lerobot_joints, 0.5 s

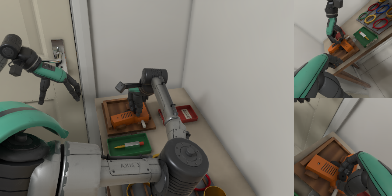R joints 72 43 -68 92 80 -60 -13, 561 -102 58, -2 -1 -100, 57 82 -2, 19, tips 16 30 124, 23 63 125, 6 65 125, -10 41 57, -21 40 52. L joints 28 28 -18 138 46 -102 6, 392 96 129, 0 0 -100, -73 69 0, 96, tips 15 12 123, 21 -106 124, 4 -106 125, -13 -107 122, -28 -104 102. Torso joints 232. Base. Camera -71 -519 659, 70 41 -58, 53 -85 3
{"right_j1.pos": 72.4, "right_j2.pos": 43.2, "right_j3.pos": -67.9, "right_j4.pos": 91.6, "right_j5.pos": 79.9, "right_j6.pos": -59.5, "right_j7.pos": -13.2, "right_grip.pos": 20, "right_thumb_x.pos": 15.6, "right_thumb_y.pos": 30.1, "right_thumb_z.pos": 124.1, "right_index_x.pos": 23.3, "right_index_y.pos": 63.1, "right_index_z.pos": 124.6, "right_middle_x.pos": 6.1, "right_middle_y.pos": 64.7, "right_middle_z.pos": 124.9, "right_ring_x.pos": -9.6, "right_ring_y.pos": 41.3, "right_ring_z.pos": 57.0, "right_little_x.pos": -21.4, "right_little_y.pos": 40.4, "right_little_z.pos": 51.9, "left_j1.pos": 27.8, "left_j2.pos": 27.6, "left_j3.pos": -17.9, "left_j4.pos": 137.9, "left_j5.pos": 45.8, "left_j6.pos": -101.5, "left_j7.pos": 5.9, "left_grip.pos": 100, "left_thumb_x.pos": 15.0, "left_thumb_y.pos": 12.0, "left_thumb_z.pos": 123.1, "left_index_x.pos": 21.1, "left_index_y.pos": -105.7, "left_index_z.pos": 124.2, "left_middle_x.pos": 4.0, "left_middle_y.pos": -106.2, "left_middle_z.pos": 125.3, "left_ring_x.pos": -12.6, "left_ring_y.pos": -106.9, "left_ring_z.pos": 121.5, "left_little_x.pos": -28.2, "left_little_y.pos": -104.4, "left_little_z.pos": 102.2, "t1.pos": 232.5, "forward.pos": 0.0, "left.pos": 0.0, "turn_left.pos": 0.0}

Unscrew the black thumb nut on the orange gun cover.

{"right_j1.pos": 77.0, "right_j2.pos": 27.6, "right_j3.pos": -65.5, "right_j4.pos": 60.8, "right_j5.pos": 103.4, "right_j6.pos": -85.1, "right_j7.pos": -76.9, "right_grip.pos": 3, "right_thumb_x.pos": 13.8, "right_thumb_y.pos": 44.7, "right_thumb_z.pos": 119.8, "right_index_x.pos": 22.7, "right_index_y.pos": 57.0, "right_index_z.pos": 123.6, "right_middle_x.pos": 6.1, "right_middle_y.pos": 56.6, "right_middle_z.pos": 122.8, "right_ring_x.pos": -10.5, "right_ring_y.pos": 42.0, "right_ring_z.pos": 55.7, "right_little_x.pos": -21.4, "right_little_y.pos": 41.4, "right_little_z.pos": 50.9, "left_j1.pos": 27.4, "left_j2.pos": 27.6, "left_j3.pos": -18.0, "left_j4.pos": 137.7, "left_j5.pos": 45.6, "left_j6.pos": -101.1, "left_j7.pos": 5.7, "left_grip.pos": 100, "left_thumb_x.pos": 15.0, "left_thumb_y.pos": 12.0, "left_thumb_z.pos": 123.1, "left_index_x.pos": 21.1, "left_index_y.pos": -105.6, "left_index_z.pos": 124.2, "left_middle_x.pos": 4.0, "left_middle_y.pos": -106.2, "left_middle_z.pos": 125.3, "left_ring_x.pos": -12.6, "left_ring_y.pos": -106.9, "left_ring_z.pos": 121.5, "left_little_x.pos": -28.2, "left_little_y.pos": -104.4, "left_little_z.pos": 102.2, "t1.pos": 234.4, "forward.pos": -0.1, "left.pos": 0.0, "turn_left.pos": 0.0}
